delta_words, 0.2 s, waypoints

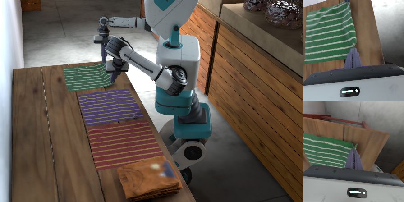R -256 1025 2095, 1 97 -26, 95 8 31, 2. L -177 1027 1849, -22 86 46, 95 8 31, 2. Base. Camera 1864, 3 53 85, 100 -6 0

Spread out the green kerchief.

R right 20 down 17 away 8 tipnear 4 tipright 6 open 1 L right 21 down 17 away 7 tipaway 1 tipright 4 open 1
